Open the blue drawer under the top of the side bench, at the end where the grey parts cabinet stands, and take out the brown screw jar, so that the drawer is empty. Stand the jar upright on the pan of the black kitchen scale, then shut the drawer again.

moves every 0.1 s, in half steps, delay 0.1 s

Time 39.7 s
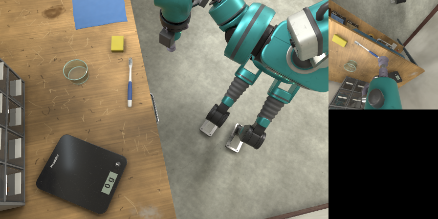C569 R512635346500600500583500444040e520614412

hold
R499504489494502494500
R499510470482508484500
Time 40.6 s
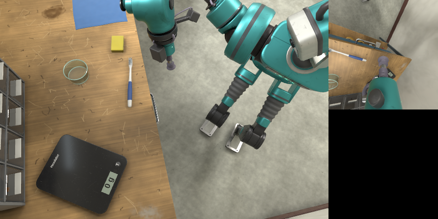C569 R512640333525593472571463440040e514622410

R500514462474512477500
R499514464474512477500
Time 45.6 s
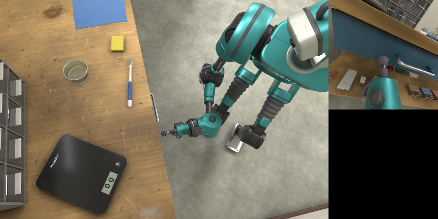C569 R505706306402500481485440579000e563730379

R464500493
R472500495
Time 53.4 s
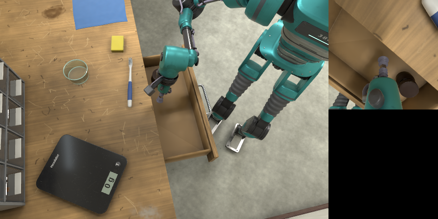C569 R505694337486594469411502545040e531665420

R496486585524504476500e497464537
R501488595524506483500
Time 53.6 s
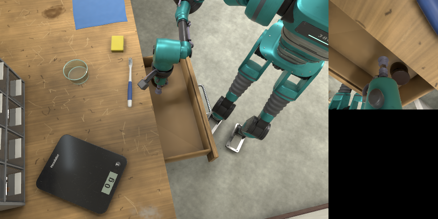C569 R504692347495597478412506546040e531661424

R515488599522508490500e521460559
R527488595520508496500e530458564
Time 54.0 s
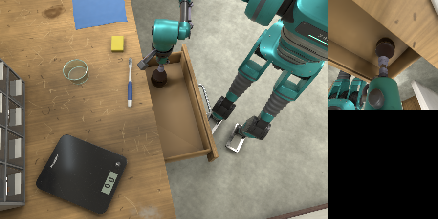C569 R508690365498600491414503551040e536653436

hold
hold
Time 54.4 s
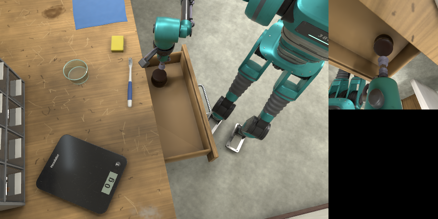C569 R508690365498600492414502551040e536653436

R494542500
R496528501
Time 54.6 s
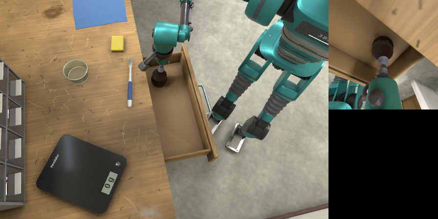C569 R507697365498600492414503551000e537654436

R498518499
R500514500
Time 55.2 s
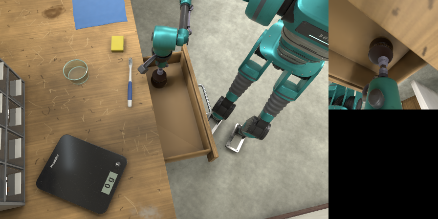C569 R507699365498600492414502551000e537654435

R508464502
R508458502
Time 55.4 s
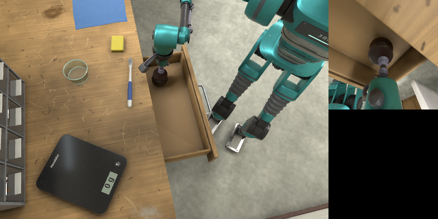C569 R507696366498600492414502551000e537653436

R506472502
hold
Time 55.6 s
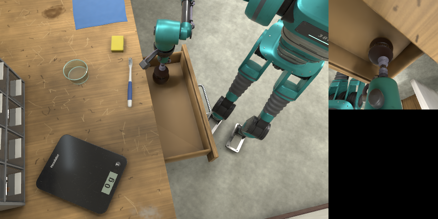C569 R509692366498600492414503551000e537652437

hold
hold
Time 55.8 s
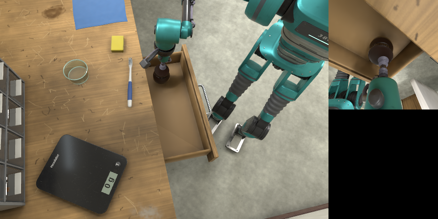C569 R509692366498600492414503551000e537652437

R500488454499506489500e455498465
R501474410498514479500e413484430
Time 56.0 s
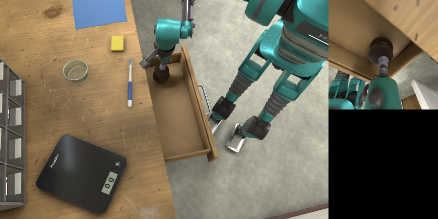C569 R509691362501600492415505553000e533652433

R504460403498516479500e413474424
R510450409497516482500e433480426
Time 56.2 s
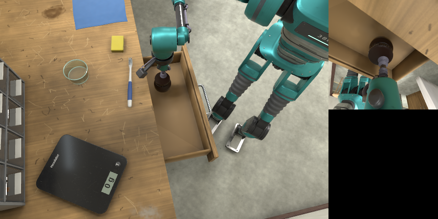C569 R509687351509599492419512558000e523649425

R510440415495516488500e450498425
R502434415494514494500e459498426
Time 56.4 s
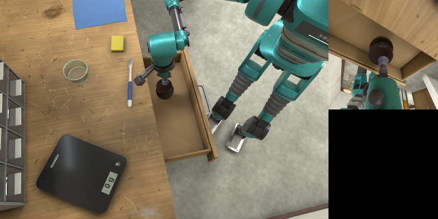C569 R510680342513599491424516562000e517648416

R489438417489516501500e462494427
R471442419487518506500e467488431
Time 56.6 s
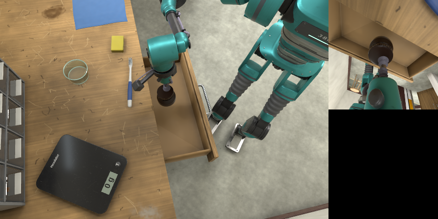C569 R510673332513598487427518566000e513648408

R453456424491516508500e472488430
R436468425493516510500e479490428
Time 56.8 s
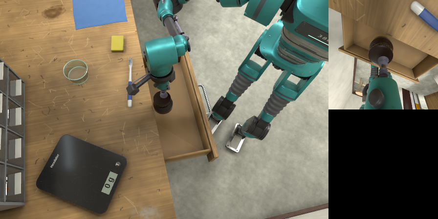C569 R505668324510598483431519570000e510646400

R427480426494516511500
R424488430496516511500e489496423
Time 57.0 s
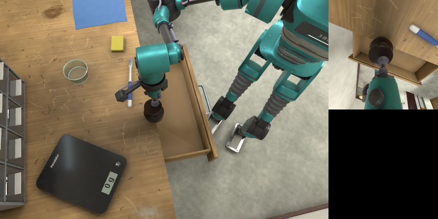C569 R497666315505598481435518574000e508646391

R421494431499514510500e489484423
R418494434501514511500e495482417
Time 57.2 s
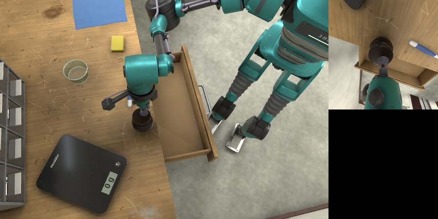C569 R488665307501598481439516577000e507645382

R418494436503514511500e501480410
R418496436505514512500
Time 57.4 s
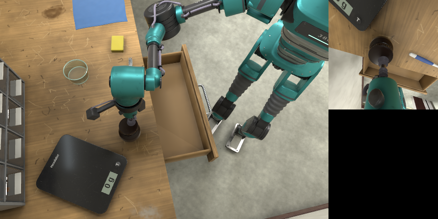C569 R479664300497598483442512581000e507642372

R418498436503514511500
R421500437501512511500
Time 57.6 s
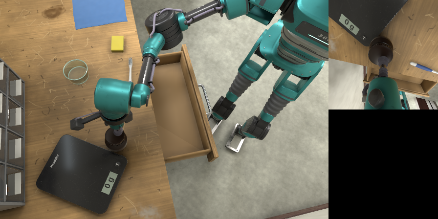C569 R470664293493599485447509584000e509638360

R431500447501512511500
R443502456500510513500
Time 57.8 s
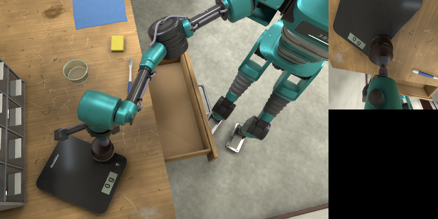C569 R462664287489598486450507586000e512632349

R460514473499506510500e528458438
R479528487e524476459
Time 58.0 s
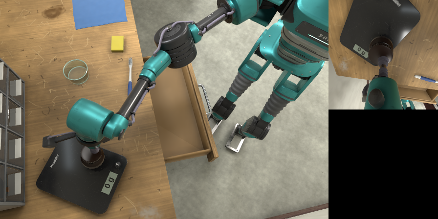C569 R458665283485598486452505588000e516627341

R489530494e520490469
R495522496e516496478
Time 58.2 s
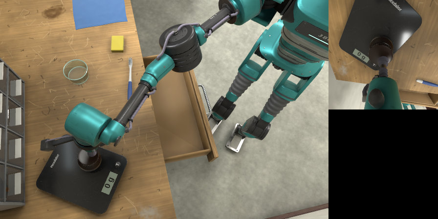C569 R457668283485598486452505588000e518625337

R498510499
R500506500500500500530
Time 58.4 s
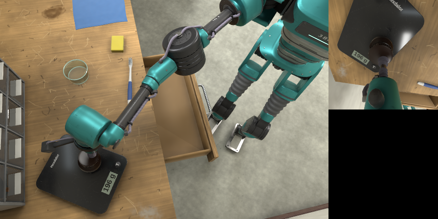C569 R457669282485598486452505588000e519625336

hold
hold
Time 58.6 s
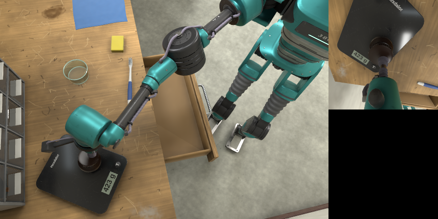C569 R457669282485598486452505588000e519625336

hold
hold
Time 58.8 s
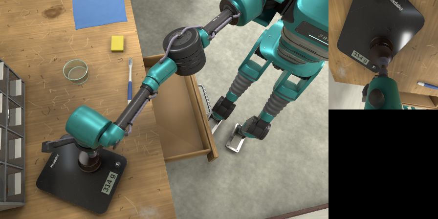C569 R457669282485598486452505588040e519625336

hold
R498502499
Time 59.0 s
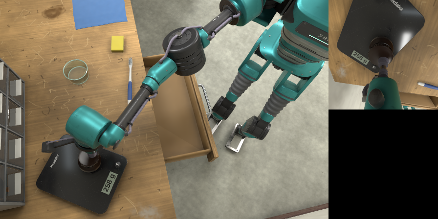C569 R457669282485598486452505588040e519625336

R493502496497500503500
R488502490493500508500
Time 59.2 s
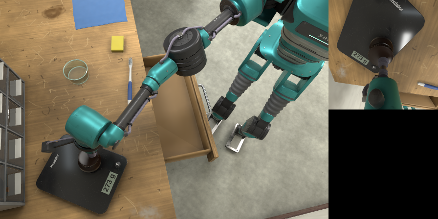C569 R456669282484598486452505588040e519625336

R487502489493500510500
R487502489493500510500
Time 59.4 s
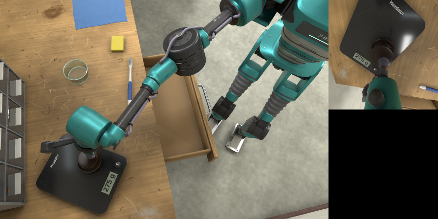C569 R455669281481597483452506588040e519626336

R487502488493500510500
R488502490493500508500
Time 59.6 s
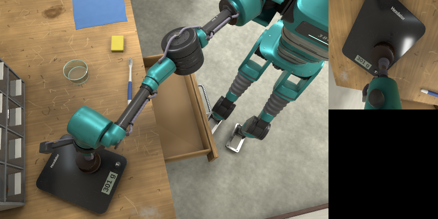C569 R454669280477595480452507587040e518627337

R492502493
R496502499497500501500
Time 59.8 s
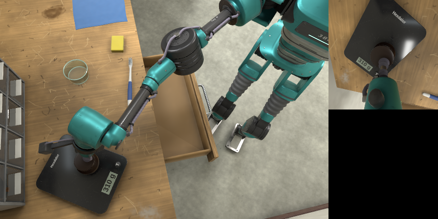C569 R452669279475594478452507587040e519627337

R501502498
hold
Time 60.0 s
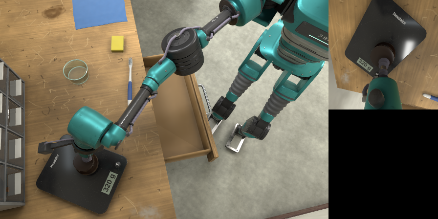C569 R453669279475594477452508587040e518628338

R498502499
hold
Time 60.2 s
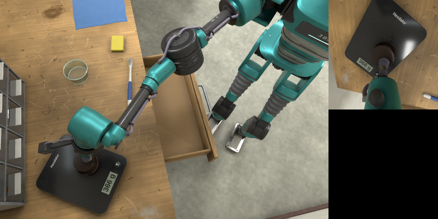C569 R452669279475594477452508587040e518627337

hold
R504482501
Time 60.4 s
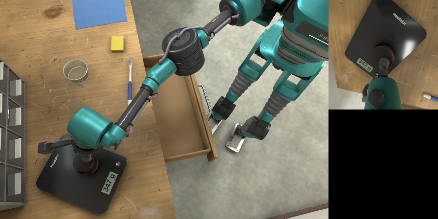C569 R452669279475594477452508587040e519627337

R515464500502498501500
R547474490505492504500
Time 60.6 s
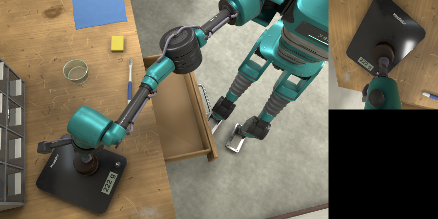C569 R454665279475594478451507587040e516628341

R582496474511484506500
R598508470512480508500
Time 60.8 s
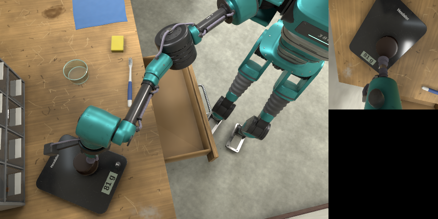C569 R460665277474594479448504585040e515631344

R600514471512480508500
R600518475512480508500e504526508
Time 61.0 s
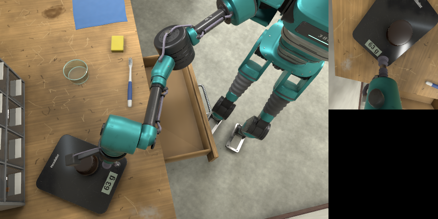C569 R474666273471594482440497580040e514637347

R600520477510480509500
R599522479507480511500
